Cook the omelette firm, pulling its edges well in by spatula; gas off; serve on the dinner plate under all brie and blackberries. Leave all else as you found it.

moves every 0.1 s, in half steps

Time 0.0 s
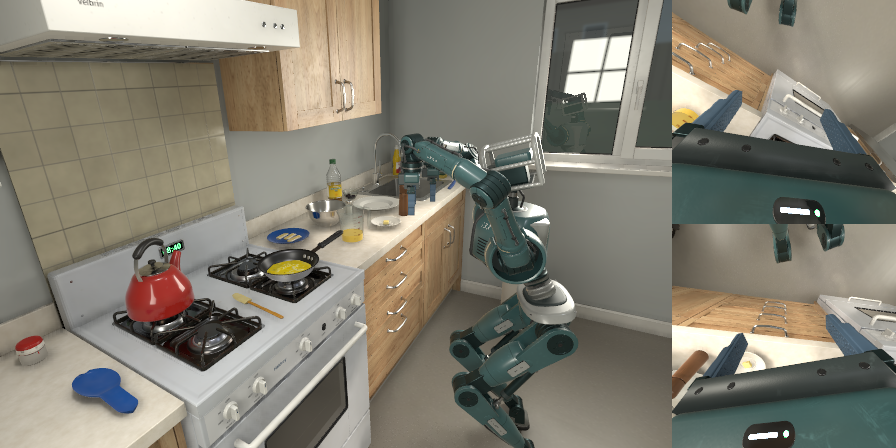C520 R595617644500600500478500403110e646583696 L559603563500600500478500402110e601573507

hold
R500498500 L500498500
R500490500e500490500 L500490500e500490500
R500478500e500476500 L500478500e500476500
R500468500e500466500 L500468500e500466500
R500460500e500462500 L500460500e500462500
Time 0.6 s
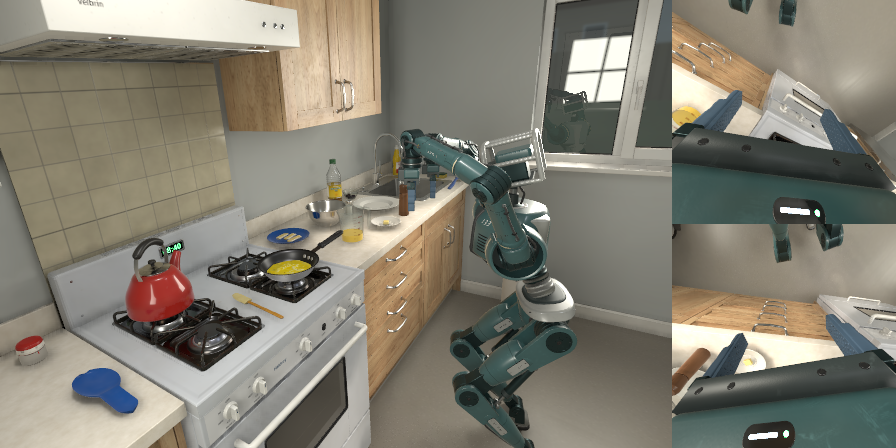C520 R595613644500600500478500403110e646579696 L559598563500600500478500402110e601569507

R500450500e499458498 L500452500e499458502
R500450500e499456498 L500450500e499458504
R500456500e500458500 L500456500e499458502
R500458500e500458500 L500458500e500458500
R500458500e500458500 L500458500e500458500
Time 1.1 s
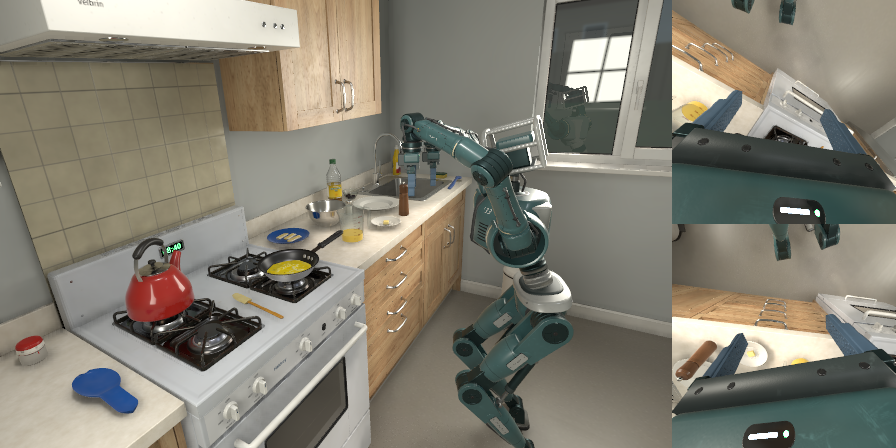C520 R595600644500600500478500403110e645567695 L559585563500600500478500403110e601557508

R500460500e500460500 L500460500e500458500
R500460500e500460500 L500460500e500460500
R500462500e500460500 L500462500e500460500
R500460500e500460500 L500460500e500460500
R500462500e500460500 L500460500e500460500
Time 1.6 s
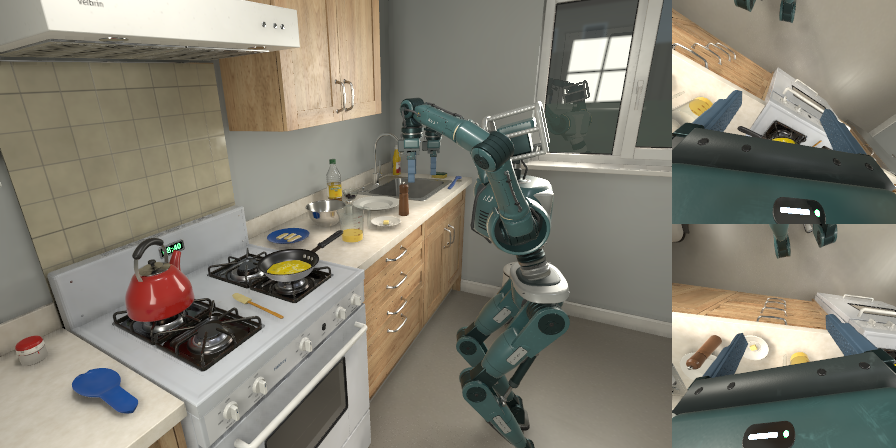C520 R595590644500600500478500403110e646556695 L559575563500600500478500402110e601546508

R500460500e500460500 L500460500e500460500
R500460500e500460500 L500460500e500460500
R500460500e500460500 L500460500e500460500
R500460500e500460500 L500460500e500460500
R500462500e500460500 L500462500e500460500
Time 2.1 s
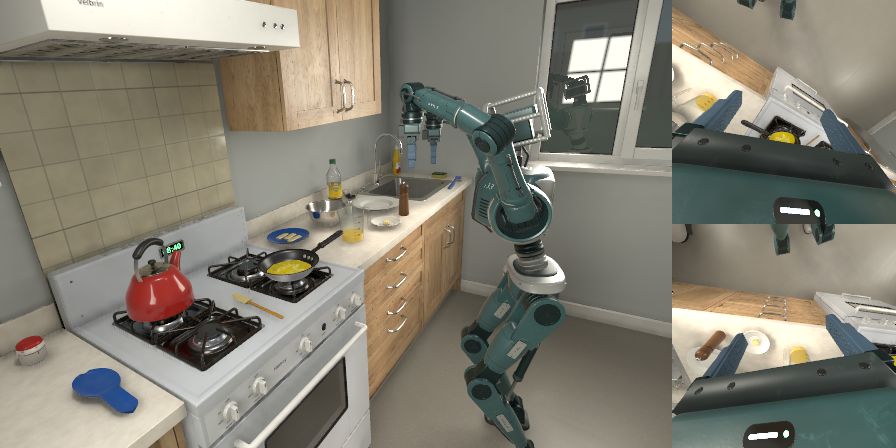C520 R595577644500600500478500403110e646545695 L559563563500600500478500402110e601535508

R500462500e500460500 L500462500e500460500
R500460500e500460500 L500460500e500460500
R500460500e500460500 L500460500e500460500
R500464500e499462502 L500466500e499462498
R500472500e501462504 L500472500e500462494
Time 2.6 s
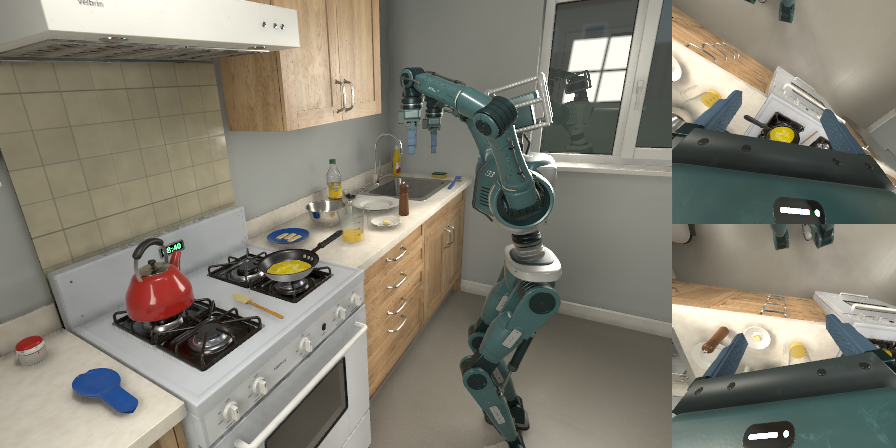C520 R595567644500600500478500403110e646534695 L559553563500600500478500402110e601524508

R500482500e501474504 L500482500e499472496
hold
hold
hold
hold
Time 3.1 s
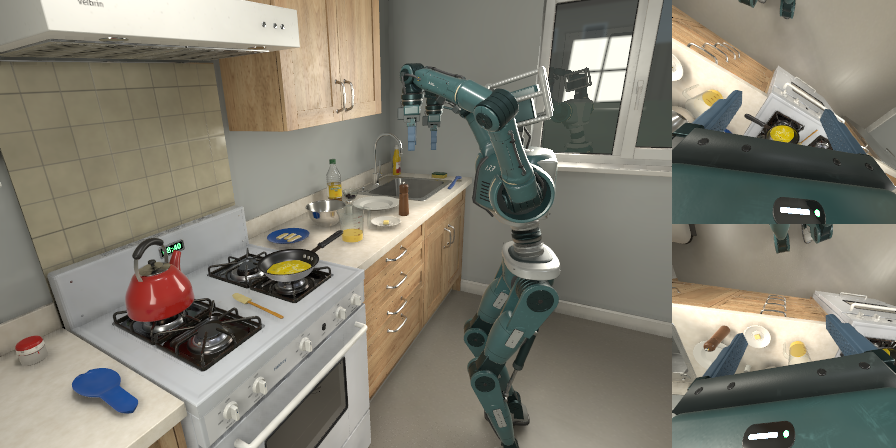C520 R595565644500600500478500403110e646531696 L559551563500600500478500402110e601521507

hold
hold
B501503499
B501506498
B502508497
B502511495
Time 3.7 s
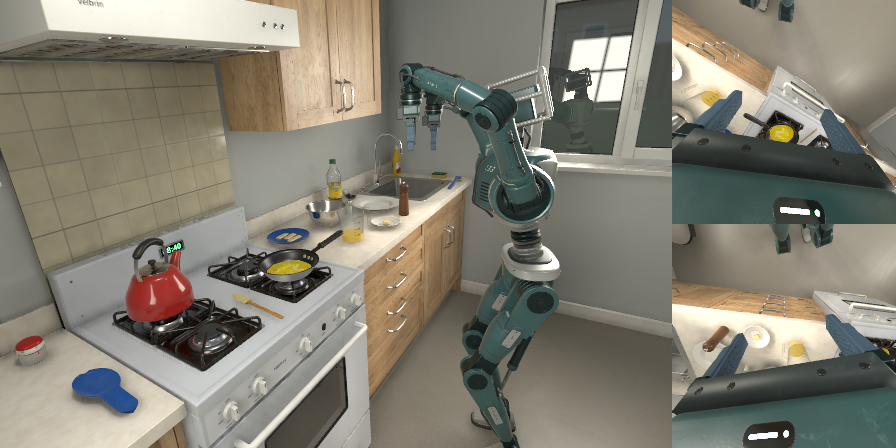C520 R594565642500600500477500403110e645531694 L558550561500600500477500403110e600521506

B503514494
B504517493
B505519493
B505521492
B505523491
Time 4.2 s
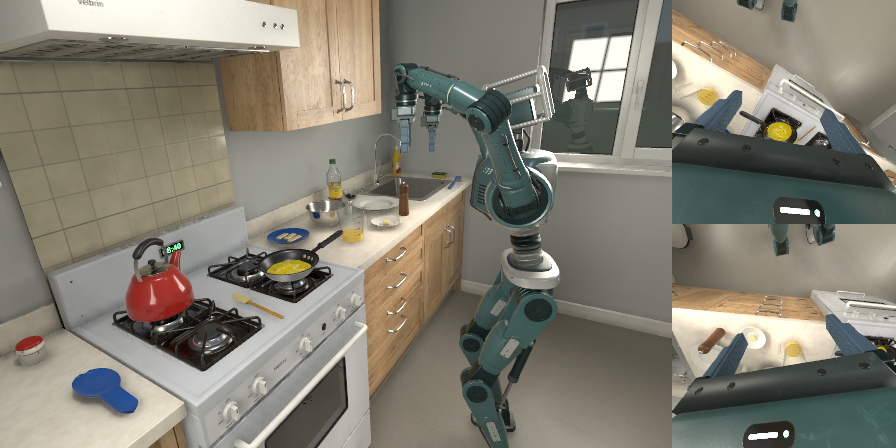C520 R591565635500600500474500403110e644531686 L553550555500600500474500403110e594521499

B506526489
B506528488
B507530488
B507532488
B508533487
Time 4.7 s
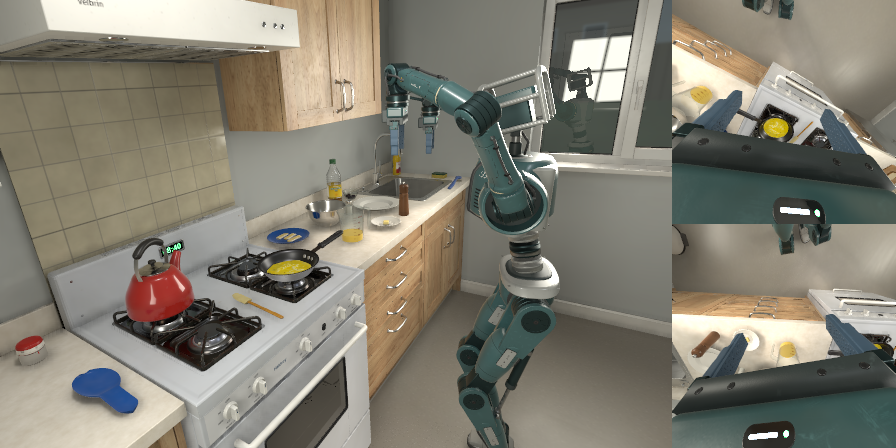C520 R586565623500600500470500405110e641531672 L544550545500600500470500405110e583521487

B508535486
B508536485
B509537485
B509538485
B509539484
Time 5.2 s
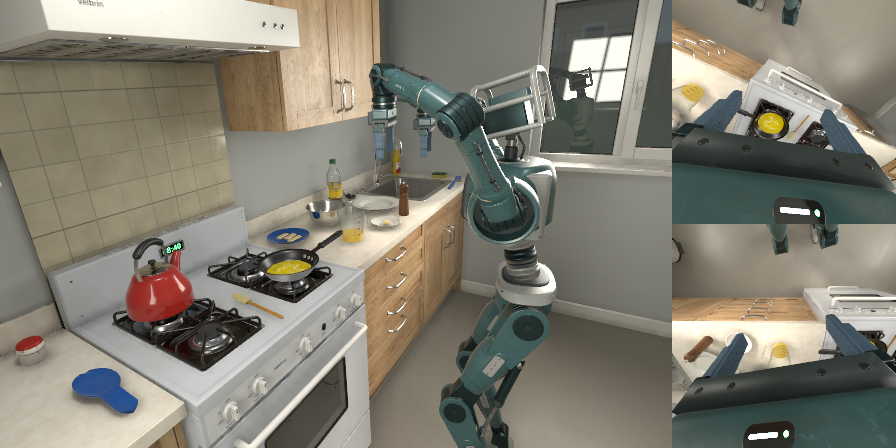C520 R579565609500600500465500407110e637531655 L532550533500600500465500406110e568521474

B509539484
B509539484
B509539484
B509539484
B509539485
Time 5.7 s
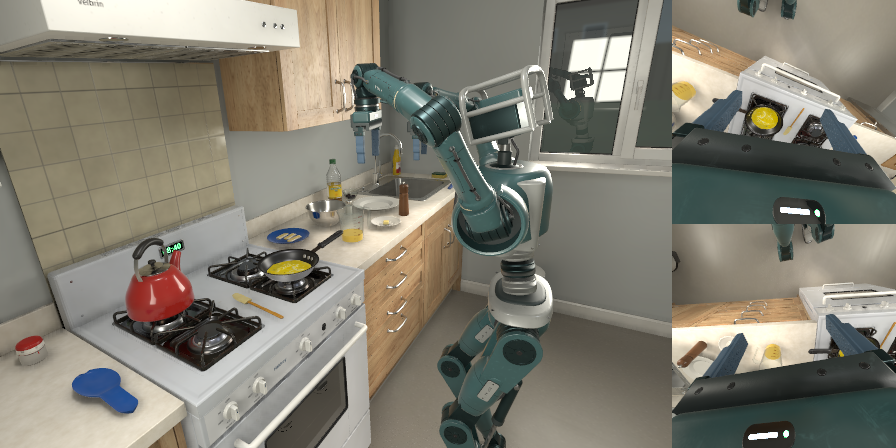C520 R571565594500600500459500409110e631531637 L520550521500600500459500409110e552521460

B509539485
B509538485
B509537485
B509536485
B508534486
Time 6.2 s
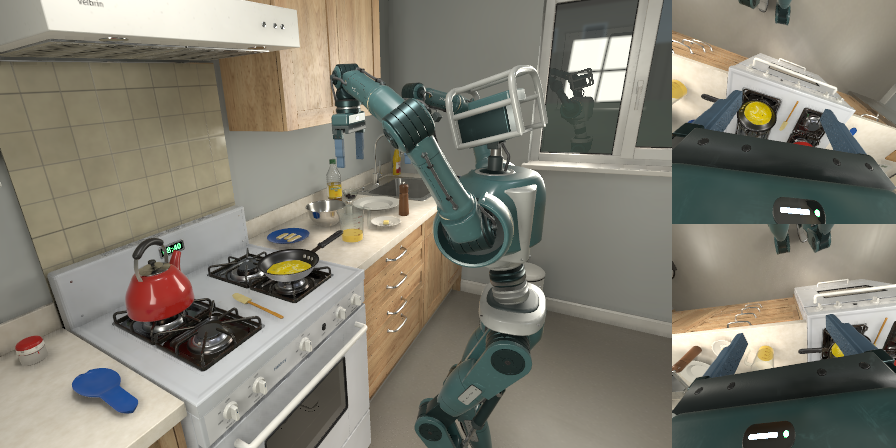C520 R562565580500600500454500411110e624531619 L507550511500600500454500411110e535521448

B507533487
B507531488
B507529488
B507528489
B506526490
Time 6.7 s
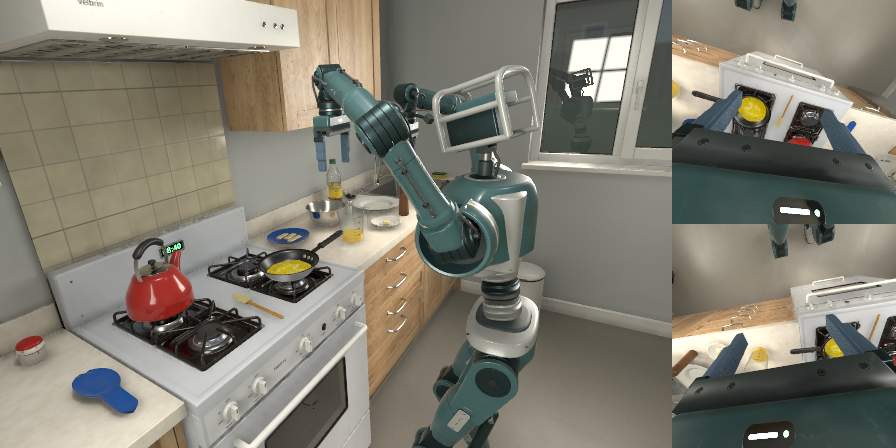C520 R554565570500600500450500413110e618531606 L496550503500600500450500413110e521521438

B505523491
B504520491
B504518492
B504516494
B503513495
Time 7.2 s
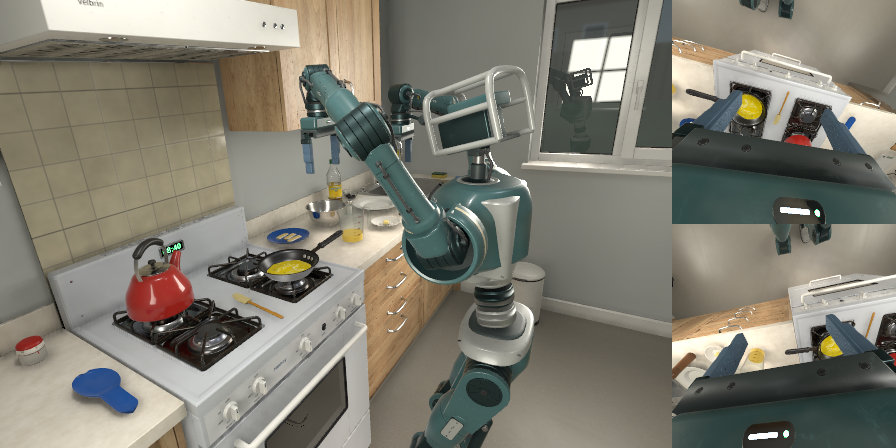C520 R549565563500600500447500415110e614531597 L489550498500600500447500415110e511521433

B502510496
B502508497
B501505498
hold
hold
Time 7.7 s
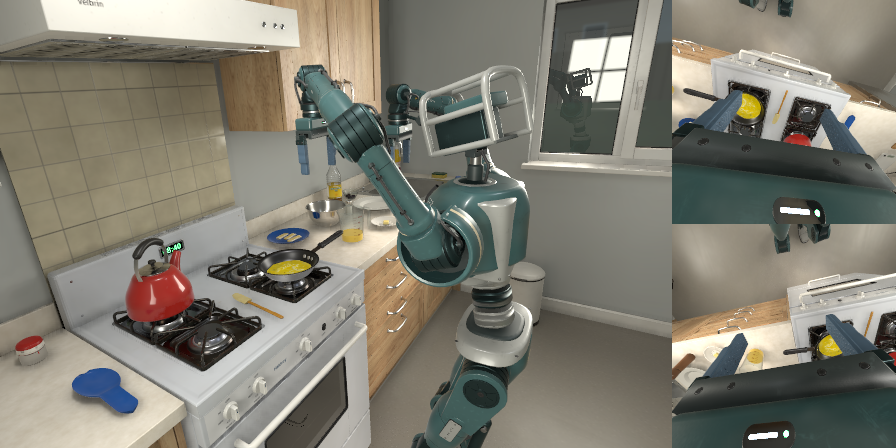C520 R547565562500600500447500415110e613531594 L487550497500600500447500415110e508521431

hold
R477502508496500507460
R448504515491500516460
R425504523485500525460
R411506527481500530460e482522520
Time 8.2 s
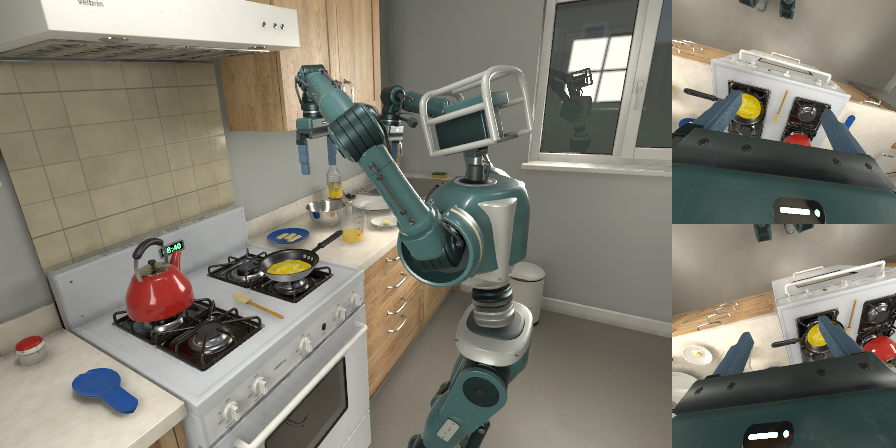C520 R536565565487599491448485416086e610533597 L487550497500600500447500415110e508521431

R409510527479504529460e484522518
R413514521477506531460e485528523
R423516516475508528461e491532526
R430520512473508528500e493534525
R438524506472510525500
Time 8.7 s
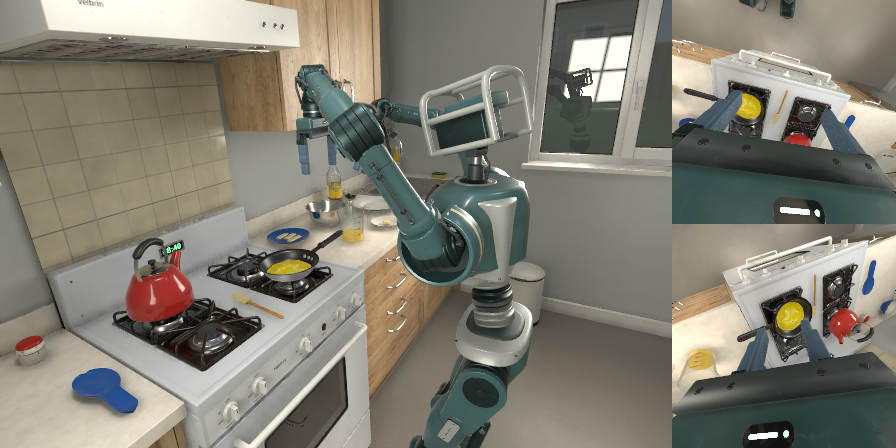C520 R514570570461587472451454426041e606541603 L487550497500600500447500415110e508521431

R446528501471512523500
R451530497471514521500
R458534494470514519500
R465536490468514516500
R471540486467516514500
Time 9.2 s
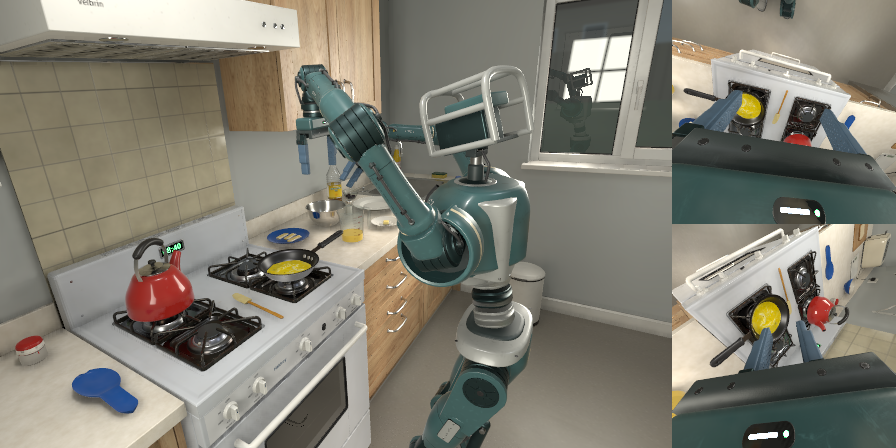C520 R502579568442568456453428450034e606552609 L487550497500600500447500415110e508521431

R478542483468516510500
R482544483469516508500e509530513
R486546477467516507500e509528511
R490550476467518505500
R494554476466518503500
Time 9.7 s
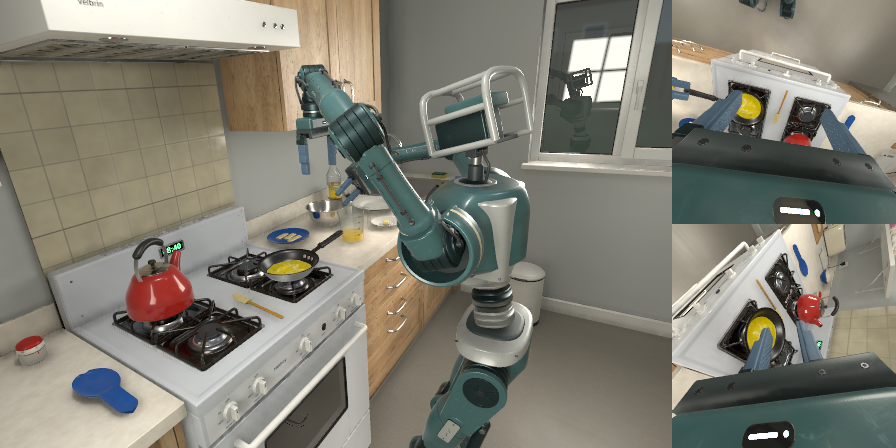C520 R498591563432551448452415479034e608561613 L487550497500600500447500415110e508521431

R499552475466518503500
R502554471468518502500
R504556470469518500500
R506558471467518499500
R508560471468520497500
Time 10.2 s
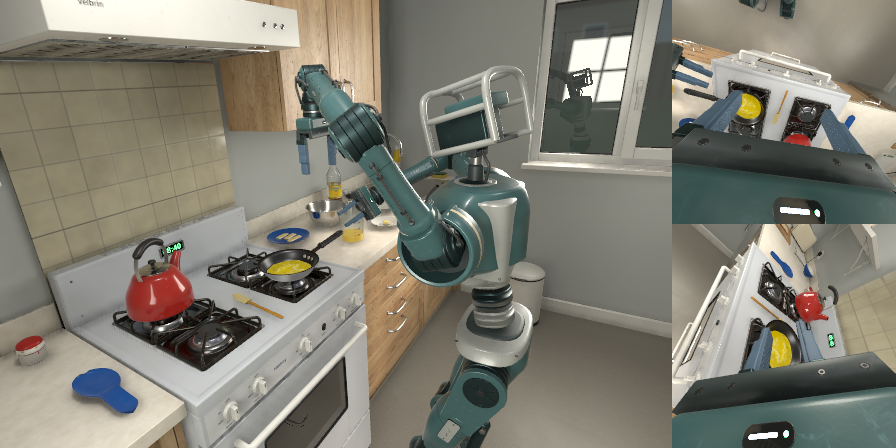C520 R499607555421533448452414518034e608569615 L487550497500600500447500415110e508521431

R511560470468520495500
R511558470470518496500
R507536483482512499500
hold
R500500500
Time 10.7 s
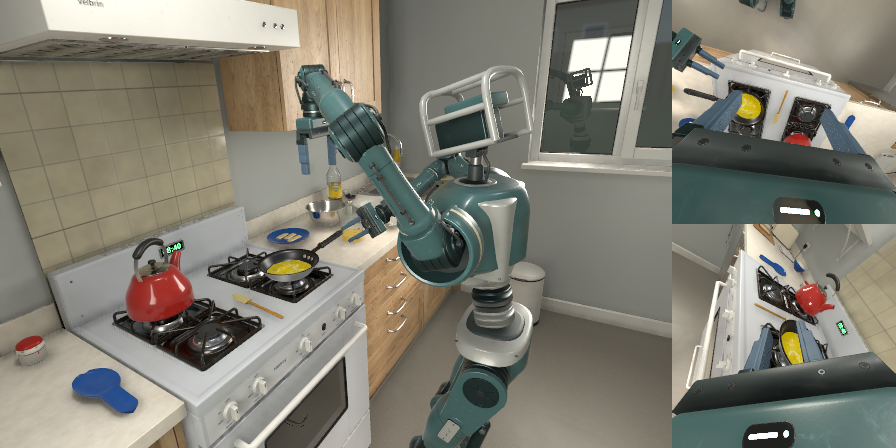C520 R501617550416526452454420538034e605574616 L487550497500600500447500415110e508521431

hold
hold
hold
R506526487488508497500
R512554472474518495500e474546503
R515566467468522495500e472566505
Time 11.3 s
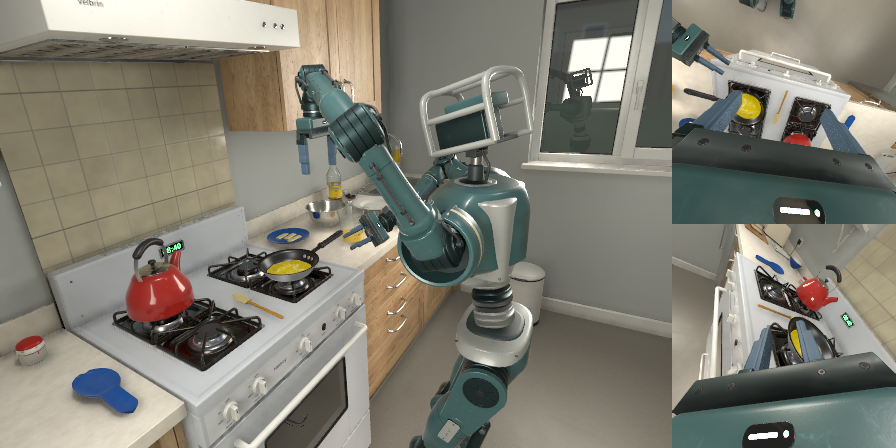C520 R503625546413522457456426551034e602578616 L487550497500600500447500415110e508521431

R516564471470522496500
R516564471470522496500
R514564471470524496500
R514564473472526496500
R513564475474526497500
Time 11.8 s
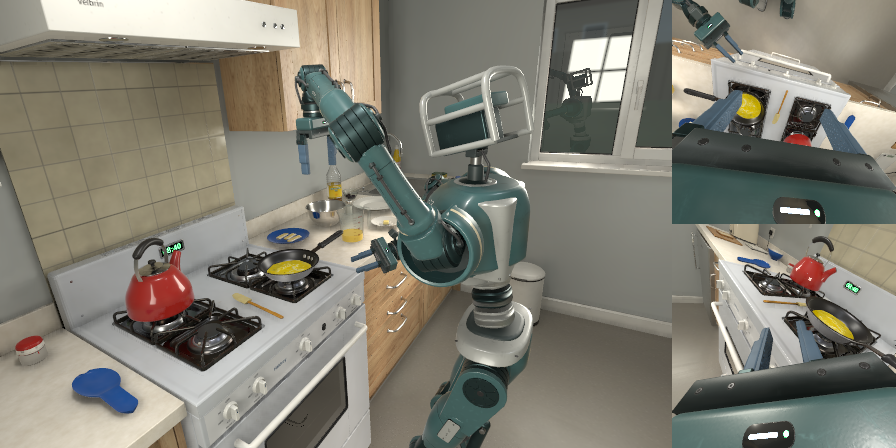C520 R507642538405516472468446578034e593598614 L487550497500600500447500415110e508521431

R513564477474526497500e470582473
R512562479474526497500e474580468
R509562482473528499500e480584461
R507562483475528499500
R504560485477528500500
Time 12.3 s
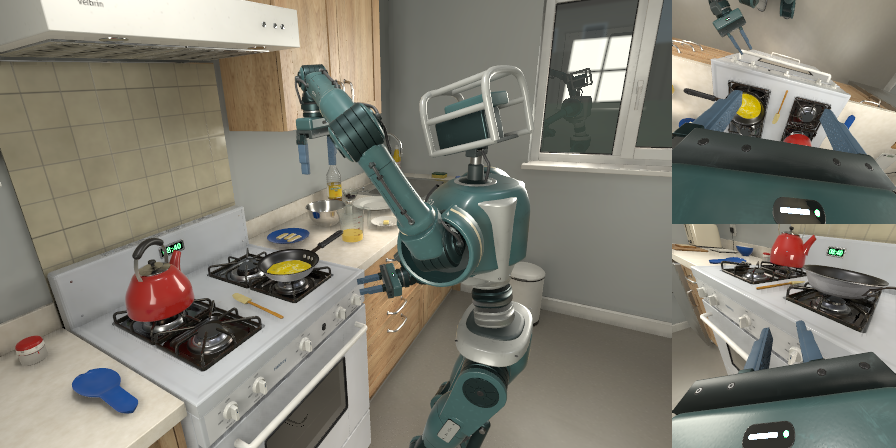C520 R510659533401513494490467594034e587621604 L487550497500600500447500415110e508521431

R503558488479530502500
R500556494481532503500
R497554495480532505500
R492552498482532505500
R489548503486532506500e491550437
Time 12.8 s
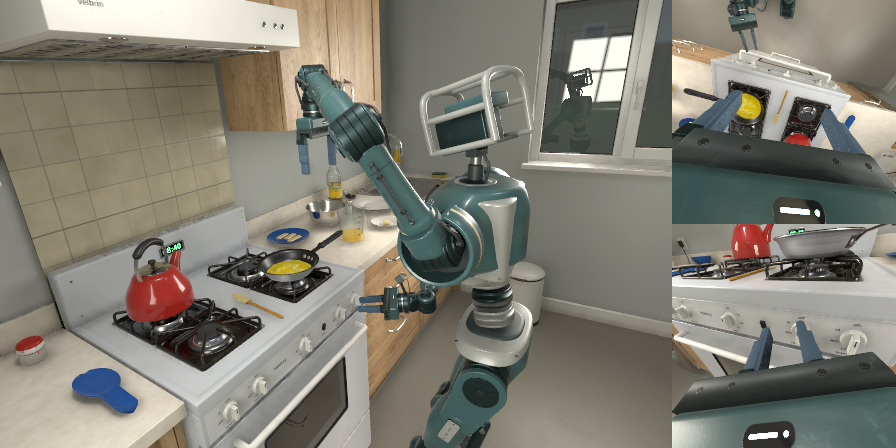C520 R509674532403510521520486597034e586641588 L487550497500600500447500415110e508521431

R483546508487534509500e487544436
R480544513489534511500
R474540518490534512500
R469534520492534512500
R474526518497526510500
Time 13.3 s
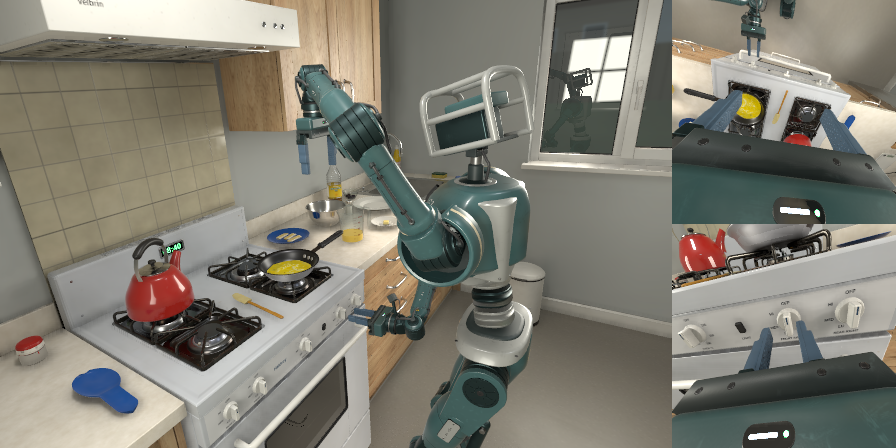C520 R502684536414502550550498587034e582651570 L487550497500600500447500415110e508521431

R482518512498518508500
R490510507499510504500
R495506503499504502500
hold
hold
hold
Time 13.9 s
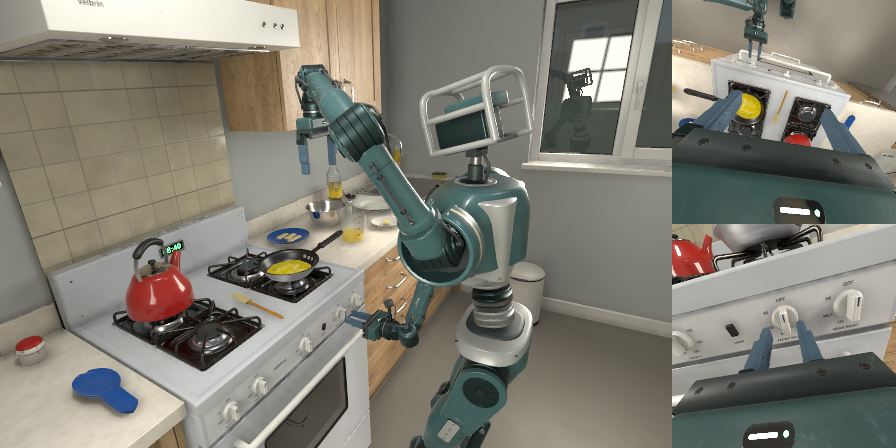C520 R500686537417500556556500583034e581653564 L487550497500600500447500415110e508521431

R489500509
R481500517
R478500521
R480500519
R489498511
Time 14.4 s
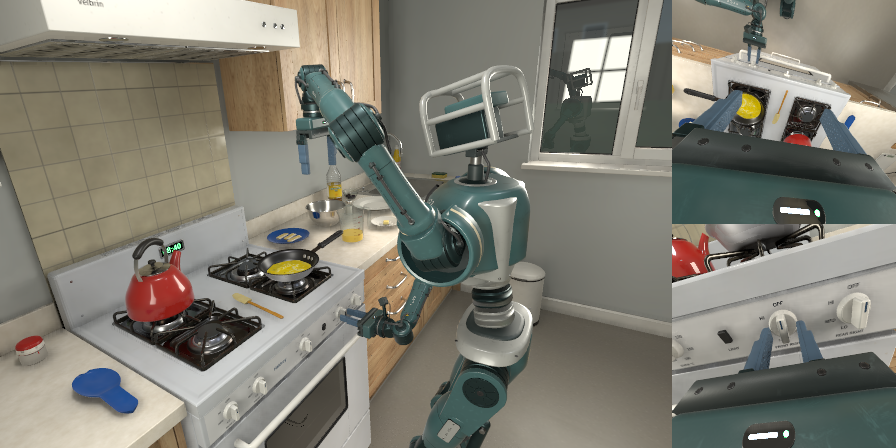C520 R496686541417500556556500583034e579652566 L487550497500600500447500415110e508521431

hold
hold
hold
R500502500500500500466
hold
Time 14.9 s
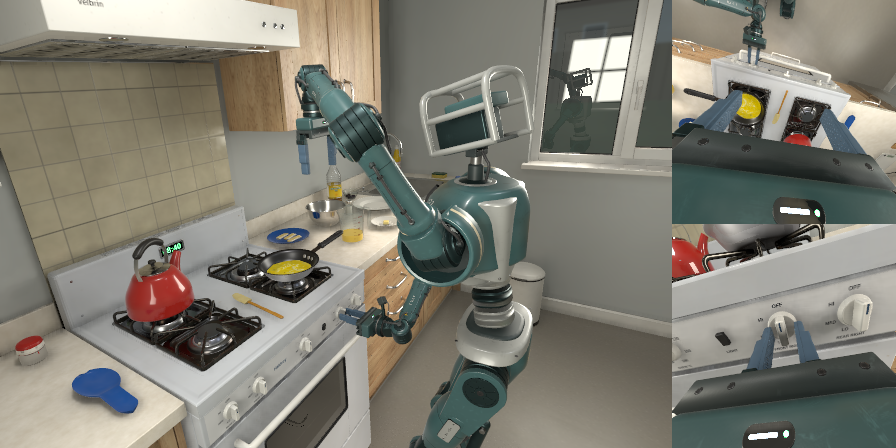C520 R496686541417500556556500583024e579652566 L487550497500600500447500415110e508521431

hold
hold
R501500502500502500500
hold
R501500502515502490500
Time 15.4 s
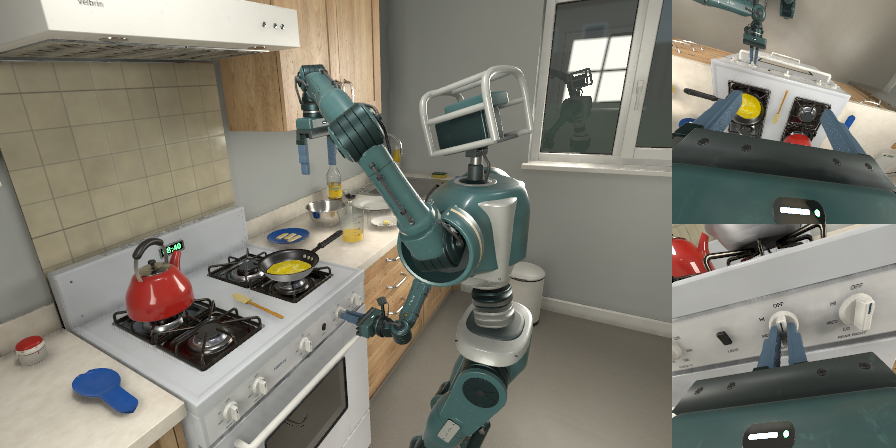C520 R495686541417500556556499583010e579652566 L487550497500600500447500415110e508521431

R501500502544502471500
R501500502564502456500e479486507
R501500502572502452500
R501500502572502452500
R501500502572502452500
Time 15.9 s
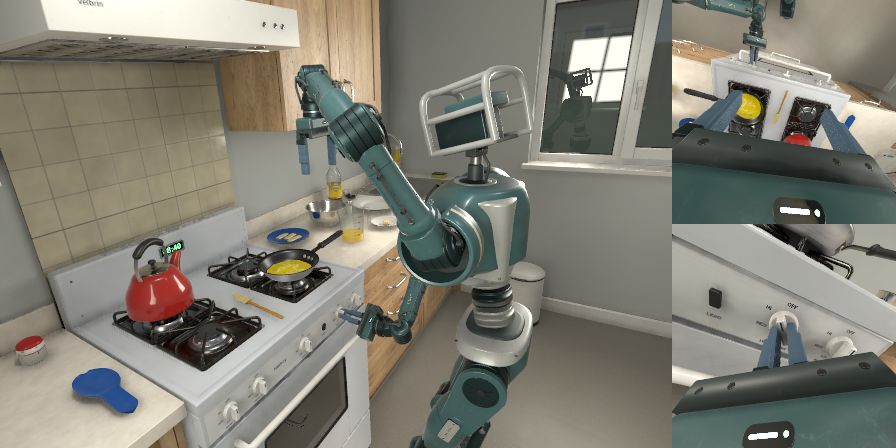C520 R496686541417500556541433562010e575649567 L487550497500600500447500415110e508521431

R502500501556502464500
R502500501526502482500
hold
hold
L486518490497502503460e486512492
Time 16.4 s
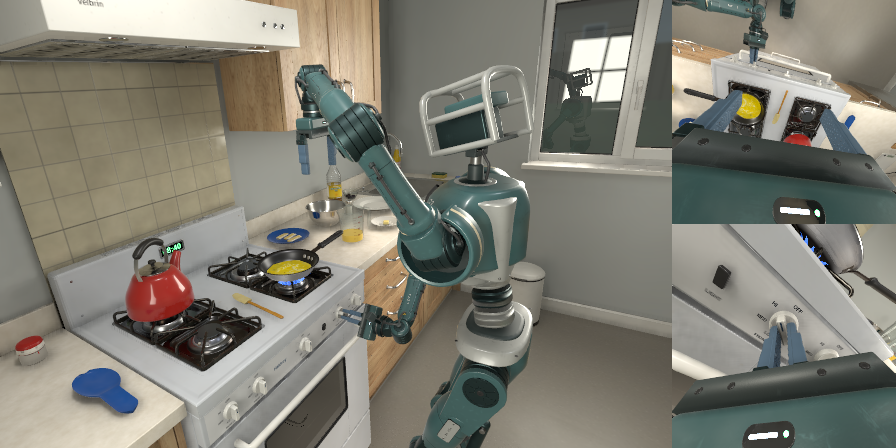C520 R496686541417500556532418548010e573648567 L487551497500600500447500415109e508521431

L470538481493506509460e467526483
L453558474490508512460e454538479
L445572474490508514460e458538478
L441582479490510514460
L441584488488510513460
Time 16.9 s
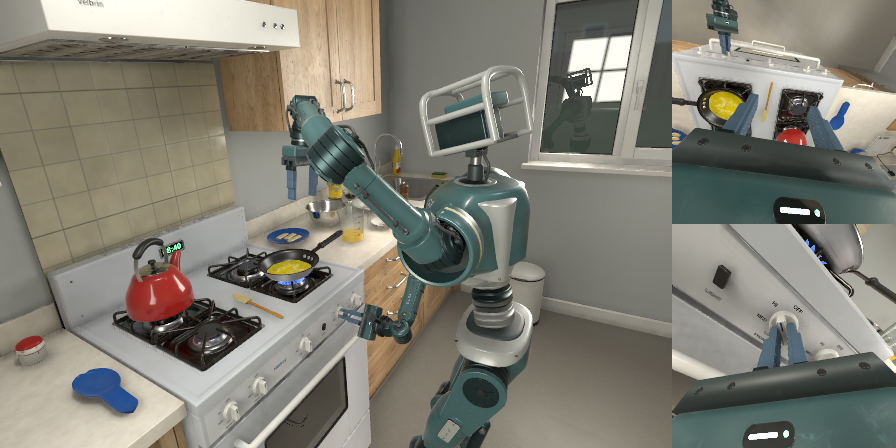C520 R496686541417500556532418548010e573648567 L473569491488599491441486421064e498530426

L440584498490508512467
L442584507493508510500e474522511
L446586514493506509500e476520520
L449584519494506507500e473522528
L451584526497506503500e462536531
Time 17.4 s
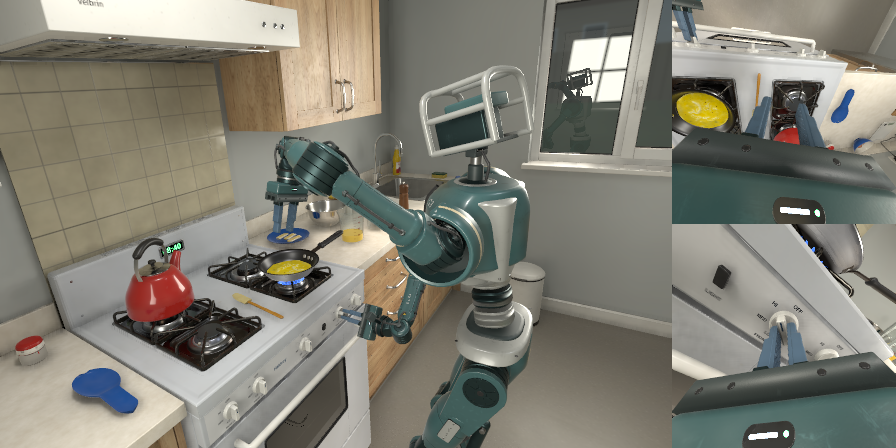C520 R496686541417500556532418548010e573648567 L458593494480597485437476426036e491536430

L452584530e457548534
L455584535500502500500
L458584540
L461582541503502497500
L461582543505502495500
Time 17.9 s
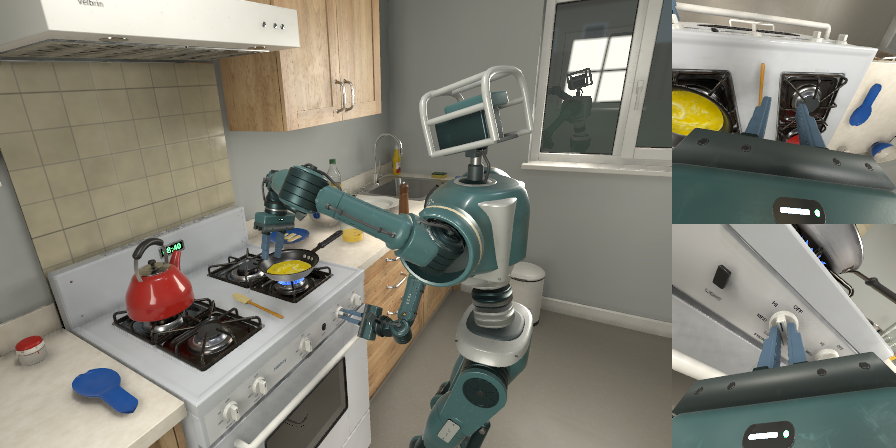C520 R496686541417500556532418548010e573648567 L446616504482597486435477427036e481549441

L462584546506500493500e478546550
L467584545507498490500e482550551
L469586545510496486500e481562547
L469586543514496485500e482566543
L473586536515496483500
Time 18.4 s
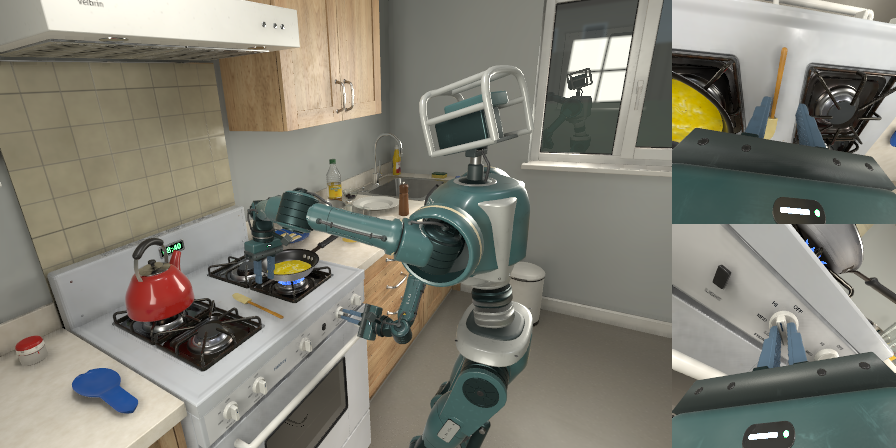C520 R496686541417500556532418548010e573648567 L437639516494600494435491424036e475564455

L479584529515494483500
L487578517
L496566505
L501546502502500501500
L500532500
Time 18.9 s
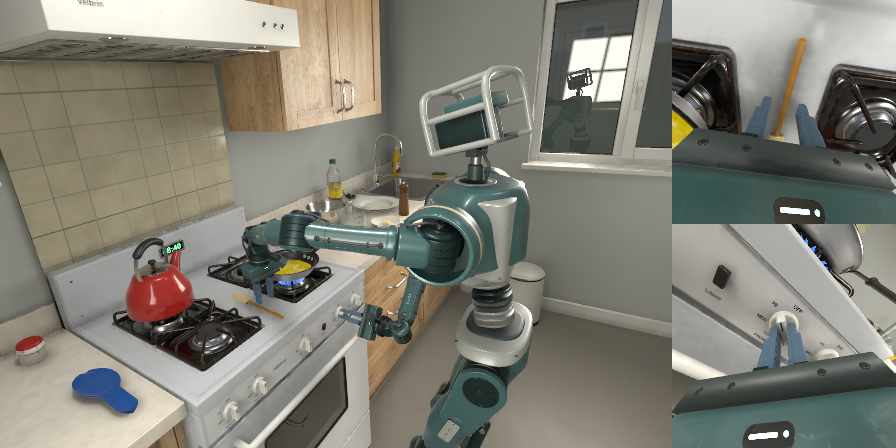C520 R496686541417500556532418548010e573648567 L434656519500600500437500423036e474579460

L498518499
L500510500
hold
hold
hold
L501502498
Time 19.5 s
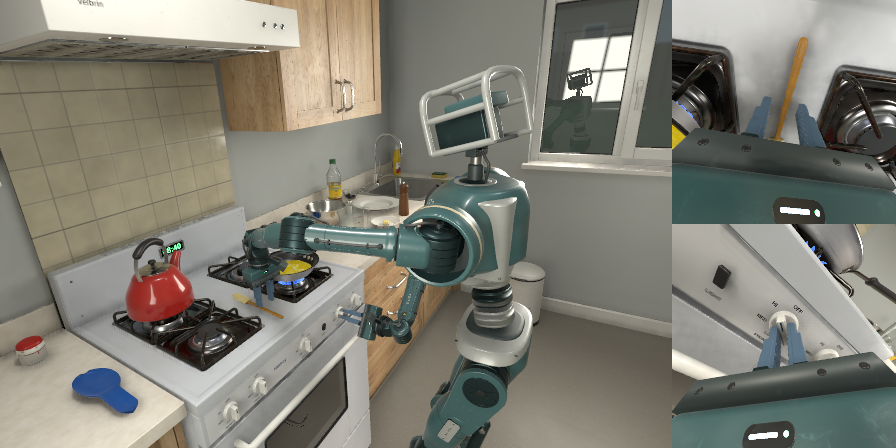C520 R496686541417500556532418548010e573648567 L434659519500600500437500423036e473580460

L501506498e501494502
L501510496e499500504
L501508498e499502502
L501510496
L501508498
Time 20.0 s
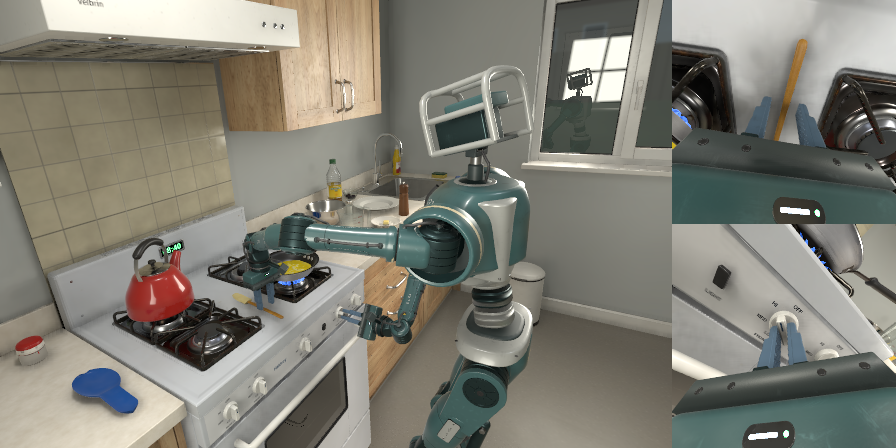C520 R496686541417500556532418548010e573648567 L435661518500600500437500423036e474580460

L501508498
L501508496
L501510496
L501510496
L502510499
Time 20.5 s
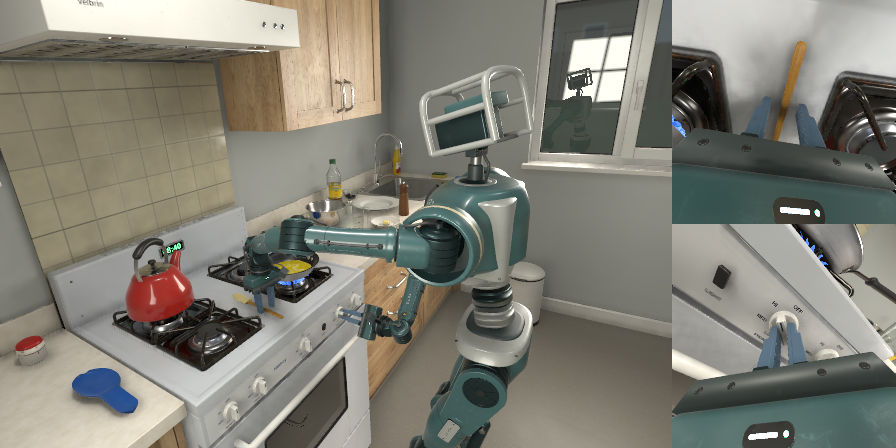C520 R496686541417500556532418548010e573648567 L435663517500600500437500422036e473581459

L502508501
L500508500
L500506500
L500506500
L500506500
R500500500500500500500 L500500500
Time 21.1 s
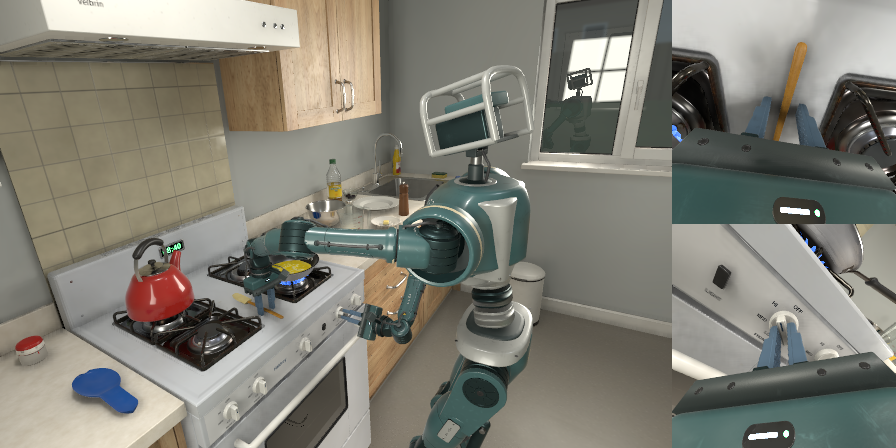C520 R496686541417500556532418548010e573648567 L435665517500600500437500423036e473583460

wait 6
L500498500
hold
hold
hold
L500500500500500500464
hold
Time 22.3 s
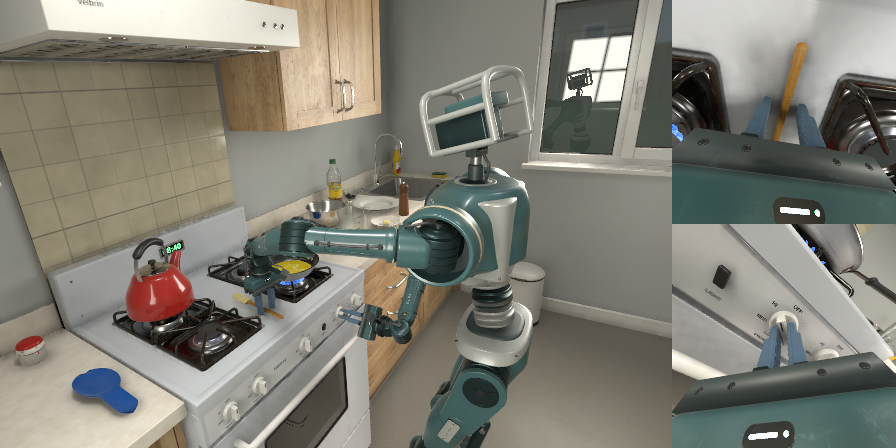C520 R496686541417500556532418548010e573648567 L435665517500600500437500422032e473582459

hold
hold
hold
hold
hold
hold
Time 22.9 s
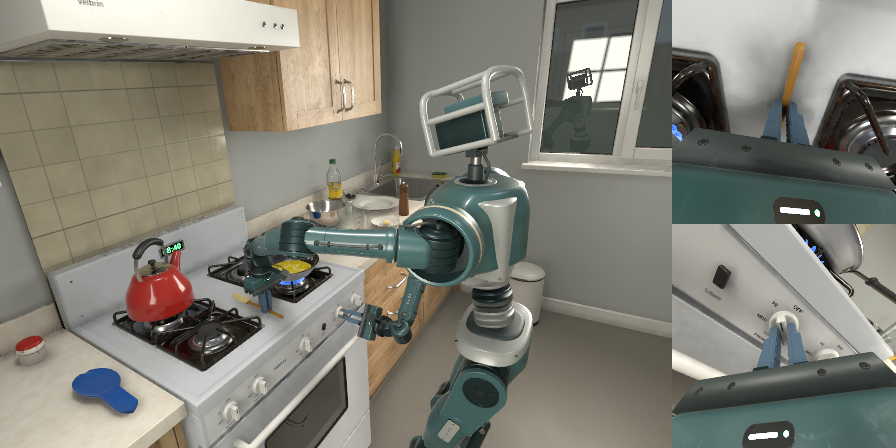C520 R496686541417500556532418548010e573648567 L435665517500600500437500422009e473582459

L499484502
L499466502
L500444500500502500500
L502432499499508502500
L504430499500520506500
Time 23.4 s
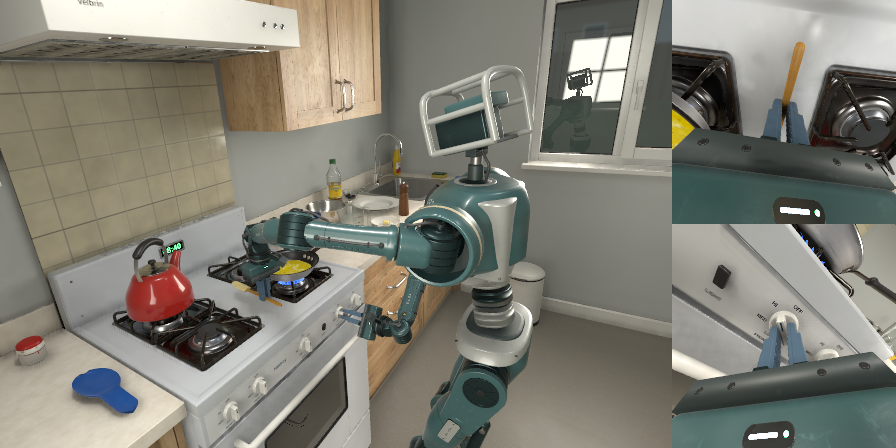C520 R496686541417500556532418548010e573648567 L435652517498600500433499425009e473577457

L508438500501530511500e503456476
L508448500501534511500e504460478
L506452500501534513500e504466478
L506452502501536513500e505466481
L505452504499534512500
